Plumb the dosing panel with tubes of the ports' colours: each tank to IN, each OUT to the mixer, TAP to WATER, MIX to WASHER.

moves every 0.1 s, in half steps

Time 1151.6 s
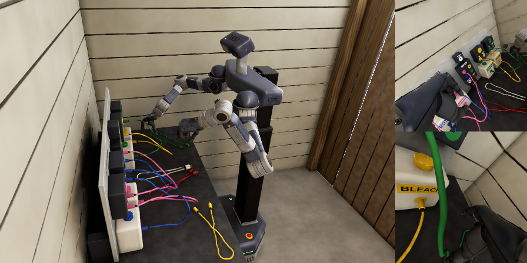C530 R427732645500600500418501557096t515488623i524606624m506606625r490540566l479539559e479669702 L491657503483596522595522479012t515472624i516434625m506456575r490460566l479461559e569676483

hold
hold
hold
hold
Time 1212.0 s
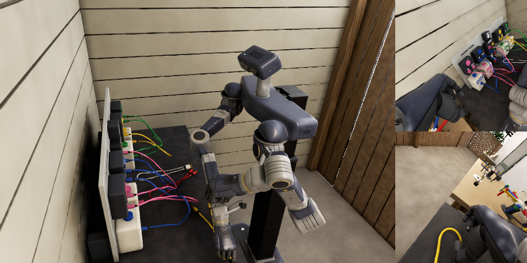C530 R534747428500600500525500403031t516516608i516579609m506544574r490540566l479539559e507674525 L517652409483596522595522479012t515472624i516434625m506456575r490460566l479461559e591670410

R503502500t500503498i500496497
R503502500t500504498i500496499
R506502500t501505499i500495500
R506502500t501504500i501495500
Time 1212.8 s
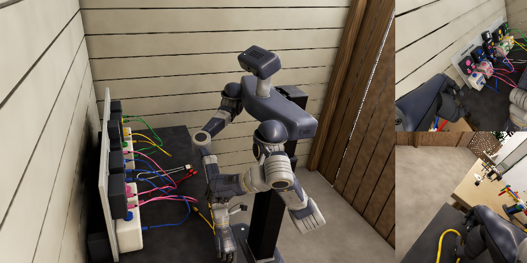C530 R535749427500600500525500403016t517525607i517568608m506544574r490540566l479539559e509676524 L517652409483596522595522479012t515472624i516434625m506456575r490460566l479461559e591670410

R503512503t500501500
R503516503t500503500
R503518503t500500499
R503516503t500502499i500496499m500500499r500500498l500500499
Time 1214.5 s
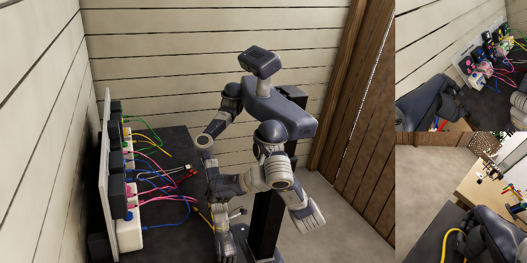C530 R536754426501600499525499403000t517535607i519556608m506543574r490540566l478539560e511679524 L517652409483596522595522479012t515472624i516434625m506456575r490460566l479461559e591670410

Rt500503500i500495500
Rt500503500i500495500
Rt500503500
Rt500503499i501495499
Rt500505500
Rt500505499
Rt500503498i500497498r500500499l500500499
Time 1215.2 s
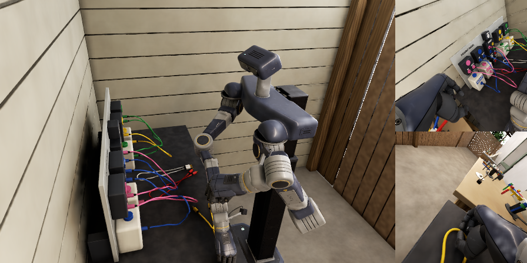C530 R536754426501600499525499403000t518537607i519553609m506543574r490540566l478539560e511679524 L517652409483596522595522479012t515472624i516434625m506456575r490460566l479461559e591670410

Rt501505497i501495497m500500497r500500497l501500497
hold
Rm500500497r500500497
Rt500505497m500500497r500500497l501500497
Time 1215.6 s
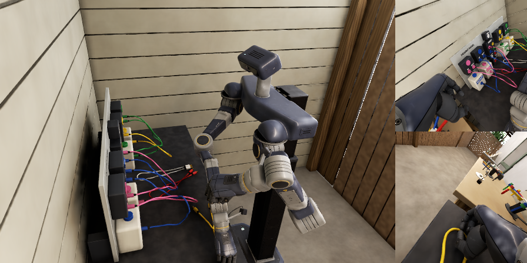C530 R536754426501600499525499403000t518537607i519553608m506543571r490540563l479539557e511679524 L517652409483596522595522479012t515472624i516434625m506456575r490460566l479461559e591670410

Rm500500497
Rm500500497r500500497
Rm500500497r500500497l500501498
Rm500500497r500501498
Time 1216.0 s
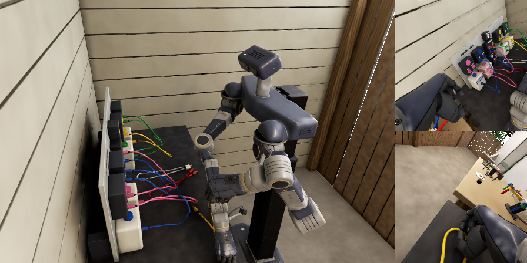C530 R536754426501600499524499403000t518537607i520553608m506543567r490540559l479540554e511679524 L517652409483596522595522479012t515472624i516434625m506456575r490460566l479461559e591670410

R501502507r500501498
R501498507m500501498l500501499
R501492507500502500500r499501499
R499486508
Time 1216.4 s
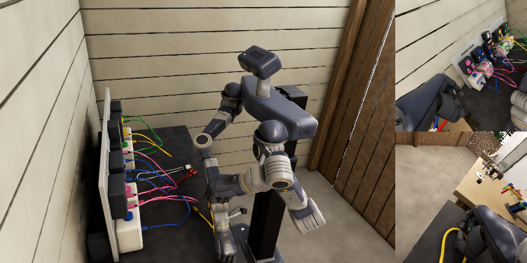C530 R536753427501600500524499403000t518537607i520553608m506544565r490541558l479541553e510679525 L517652409483596522595522479012t515472624i516434625m506456575r490460566l479461559e591670410

R498476510500504500500r500501499e484478503
R498470513501504502500r500501499
R494464518500504500500
R494462526500506500500
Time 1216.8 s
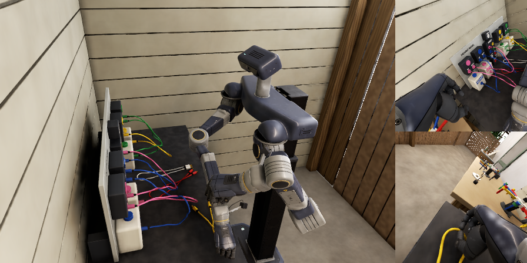C530 R534747430501600500521500402000t518537607i520553608m506544565r490542557l479541552e505674526 L517652409483596522595522479012t515472624i516434625m506456575r490460566l479461559e591670410

R490460532500508500500
R490462538500510500500
R490462540500510500500e464460523
R490458543500510500500e465460524
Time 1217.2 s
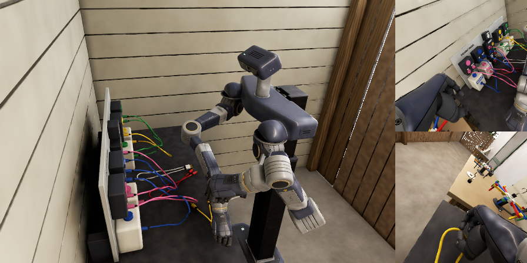C530 R532739438500600499513499401000t518537607i520553608m506544565r490542557l479541552e497666532 L517652409483596522595522479012t515472624i516434625m506456575r490460566l479461559e591670410

R488456544501510502500
R488454547501512502500
R486450551502512499500
R484446556502514499500e467458541
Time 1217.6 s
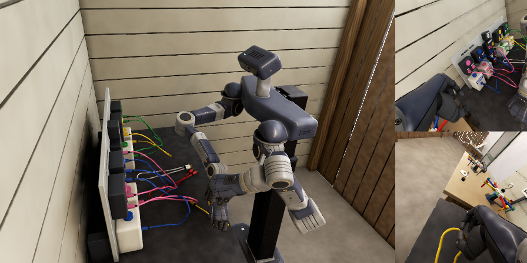C530 R528728448501600500504500400000t518537607i520553608m506544565r490542557l479541552e489658539 L517652409483596522595522479012t515472624i516434625m506456575r490460566l479461559e591670410

R481442558503514500500e471456540
R483442560503512500500e474458543
R483442560504512499500e478458542
R484444561506512500500e479458547
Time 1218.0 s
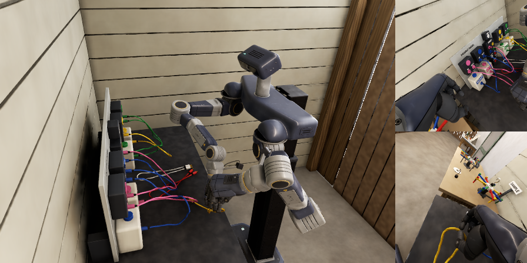C530 R524716461500600502494502400000t518537607i520553608m506544565r490542557l479541552e483648550 L517652409483596522595522479012t515472624i516434625m506456575r490460566l479461559e591670410

R483442560506512500500e485454544
R483442560504512499500
R483442560506512498500
R482442562507512499500
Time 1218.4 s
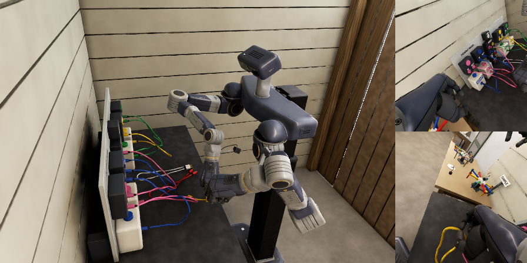C530 R520703474501600505485505401000t518537607i520553608m506544565r490542557l479541552e479639561 L517652409483596522595522479012t515472624i516434625m506456575r490460566l479461559e591670410

R484442561506512500500e494456555
R483442560504512499500e498458557
R481444561506512498500
R482446562507512499500e496490554
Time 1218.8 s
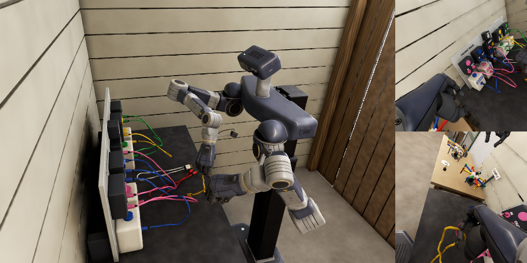C530 R516692486503600508477508403000t518537607i520553608m506544565r490542557l479541552e478631574 L517652409483596522595522479012t515472624i516434625m506456575r490460566l479461559e591670410

R484446564507512499500e496500551
R482448565509512498500e499496554
R482448565509512498500e498508549
R481448564507512496500e501508547
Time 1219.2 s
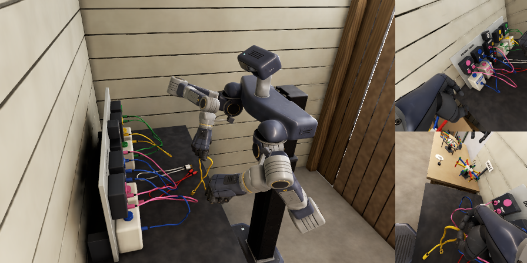C530 R512679501505599513467514407000t518537607i520553608m506544565r490542557l479541552e478631586 L517652409483596522595522479012t515472624i516434625m506456575r490460566l479461559e591670410

R482448565509512495500
R482450565509510498500
R482456568509510498500e504512544
R480464572509512495500e502526546
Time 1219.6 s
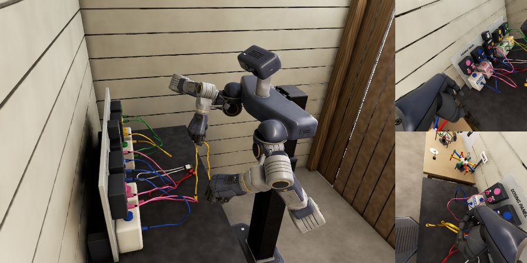C530 R508670514508598518460519410000t518537607i520553608m506544565r490542557l479541552e479631598 L517652409483596522595522479012t515472624i516434625m506456575r490460566l479461559e591670410

R478474576509512495500
R478482579509510495500
R478486582509510495500
R478488582509510495500e518524558
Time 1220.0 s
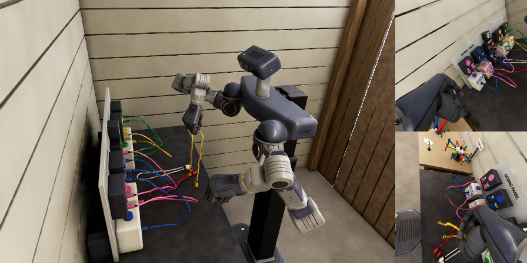C530 R503665531513596523453526416000t518537607i520553608m506544565r490542557l479541552e482635612 L517652409483596522595522479012t515472624i516434625m506456575r490460566l479461559e591670410

R480488581509510495500e520526557
R478488579509510495500
R478488579509508495500
R480488578509508495500
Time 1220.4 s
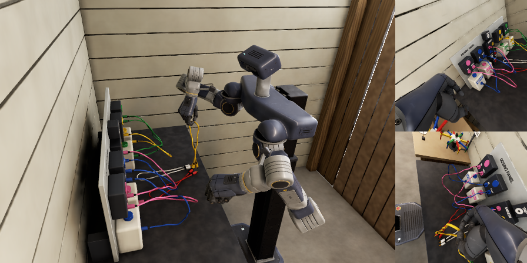C530 R498663549519594527449533421000t518537607i520553608m506544565r490542557l479541552e488641624 L517652409483596522595522479012t515472624i516434625m506456575r490460566l479461559e591670410

R484490564507508496500
R488494544506506498500
R495496525
hold
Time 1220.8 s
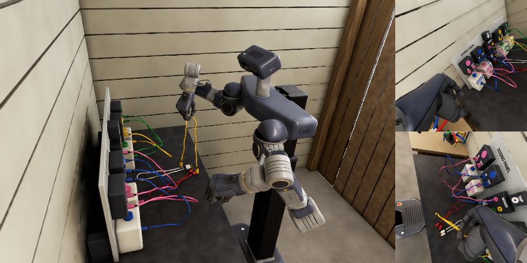C530 R495661559522593530446537425000t518537607i520553608m506544565r490542557l479541552e492643631 L517652409483596522595522479012t515472624i516434625m506456575r490460566l479461559e591670410

hold
R501500502
L503498503
hold
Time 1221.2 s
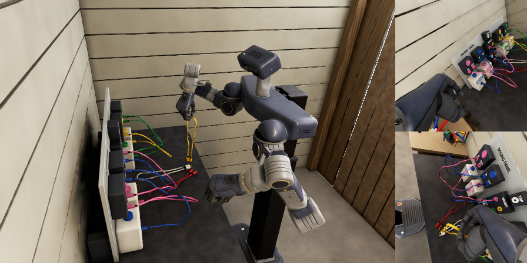C530 R495661559522593530446537425000t518537607i520553608m506544565r490542557l479541552e492643631 L517652409483596522595522479012t515472624i516434625m506456575r490460566l479461559e591670410

hold
hold
hold
hold
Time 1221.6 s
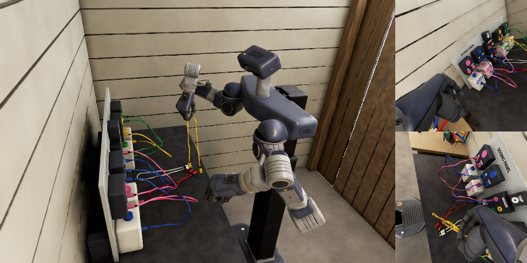C530 R495661559522593530446537425000t518537607i520553608m506544565r490542557l479541552e492643631 L517652409483596522595522479012t515472624i516434625m506456575r490460566l479461559e591670410

B500499500
B499492500
B498479501
B496464501
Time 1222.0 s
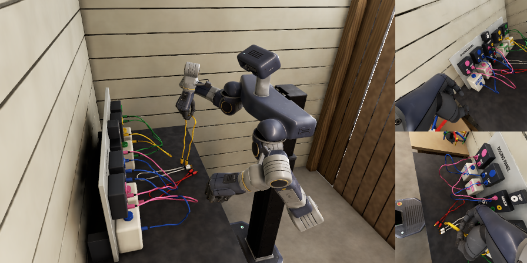C530 R495661563522593531446538425000t518537607i520553608m506544565r490542557l479541552e491644635 L517653413483596523595522479012t515472624i516434625m506456575r490460566l479461559e590670414

B494452501
B493445502
B493442502
B494444502
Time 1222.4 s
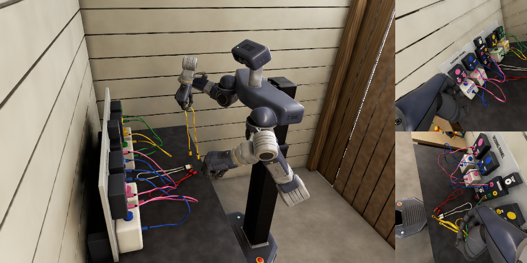C530 R492661590522593530446537424000t518537607i520553608m506544565r490542557l479541552e489644658 L514651440483596521595522479012t515472624i516434625m506456575r490460566l479461559e588669437

B495449502
B495458502
B496471501
B498486500
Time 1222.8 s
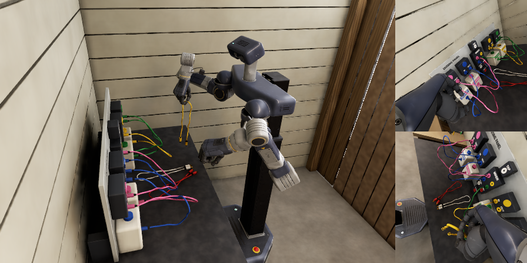C530 R489662607522593530447537424000t518537607i520553608m506544565r490542557l479541552e485643676 L513651457483596521595521479012t515472624i516434625m506456575r490460566l479461559e587670456

hold
hold
hold
hold
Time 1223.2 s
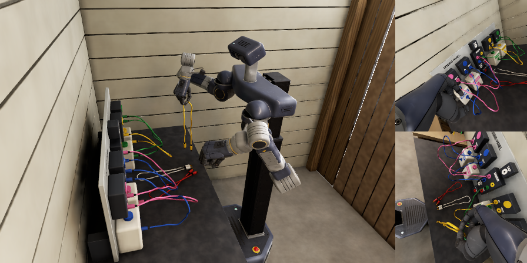C530 R489661604522593531447538424000t518537607i520553608m506544565r490542557l479541552e485643676 L513652454483596522595522480012t515472624i516434625m506456575r490460566l479461559e587670457

hold
hold
hold
hold
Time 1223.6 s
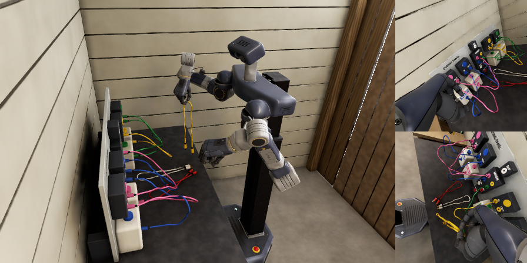C530 R489661606522593530447537424000t518537607i520553608m506544565r490542557l479541552e485644676 L513652455483596522595522479012t515472624i516434625m506456575r490460566l479461559e587670457

hold
hold
hold
hold
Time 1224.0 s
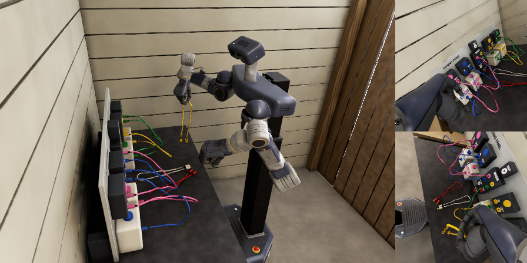C530 R489661605522593530447537424000t518537607i520553608m506544565r490542557l479541552e485643676 L513652455483596522595522480012t515472624i516434625m506456575r490460566l479461559e587670457

hold
hold
hold
hold
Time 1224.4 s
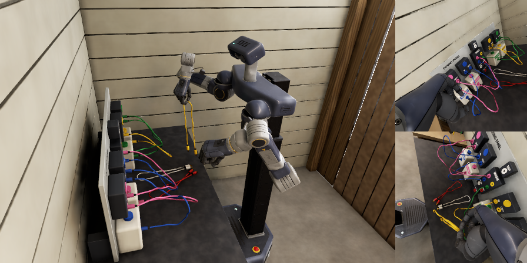C530 R489661605522593530447537424000t518537607i520553608m506544565r490542557l479541552e485643676 L513652455483596522595522480012t515472624i516434625m506456575r490460566l479461559e587670457

hold
hold
hold
hold
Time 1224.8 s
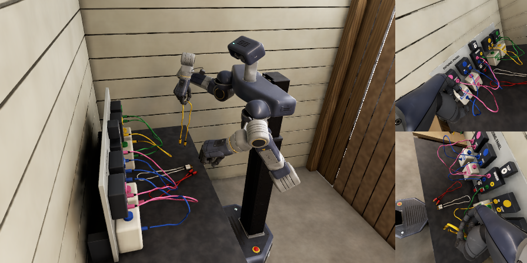C530 R489661605522593530447537424000t518537607i520553608m506544565r490542557l479541552e485643676 L513652455483596522595522480012t515472624i516434625m506456575r490460566l479461559e587670457

R498504513498506501500e513500515
R495510525498512501500e529500533
R490518543497520503500e555500558
R483526560495528504500e580496569
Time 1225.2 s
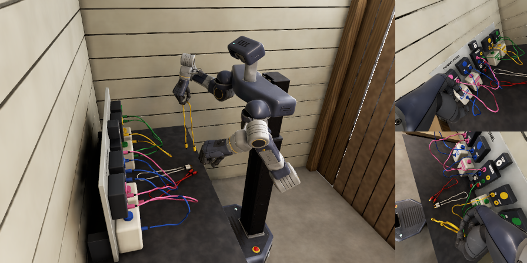C530 R487665611524594526438535430000t518537607i520553608m506544565r490542557l479541552e492643684 L513652455483596522595522480012t515472624i516434625m506456575r490460566l479461559e587670457

R481536561497532505500e595492574
R482544555497534505500e596492563
R477544554497536505500e587502549
R472540553495536507500e572516535
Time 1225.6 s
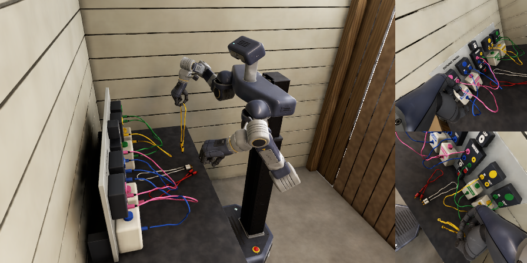C530 R482674623526595517420531449000t518537607i520553608m506544565r490542557l479541552e512643697 L513652455483596522595522480012t515472624i516434625m506456575r490460566l479461559e587670457

R466530558495536507500e559526526
R461522565498536507500e552524521
R459522566498538507500e547520515
R462526564498538507500e540530513
